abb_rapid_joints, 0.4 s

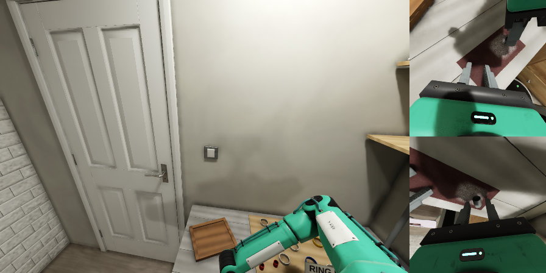R joints 60 50 -111 111 72 -68 61, 323 -260 795, -35 -4 -94, 9 -100 1, 36. L joints 58 11 -118 92 23 -22 38, 381 -155 776, 7 -69 -72, -99 -10 0, 30. Torso joints 772. Base. Camera 138 -39 1603, 85 -38 -35, -41 -91 0
T_ROB_R: MoveAbsJ [60.4,50.5,-111.5,110.9,72.1,-68.0,60.9], vmax, fine, tool0;
T_ROB_R: g_MoveTo 36.2;
T_ROB_L: MoveAbsJ [57.9,10.7,-118.3,92.0,23.2,-21.9,38.2], vmax, fine, tool0;
T_ROB_L: g_MoveTo 29.9;
Set_torso [771.8];
Set_base [0.0,0.0,0.0];

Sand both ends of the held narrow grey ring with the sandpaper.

T_ROB_R: MoveAbsJ [60.5,43.6,-110.9,97.1,92.7,-78.0,48.3], vmax, fine, tool0;
T_ROB_L: MoveAbsJ [57.8,10.2,-119.0,90.8,23.7,-22.3,38.2], vmax, fine, tool0;
Set_torso [770.4];
Set_base [0.0,0.1,0.0];
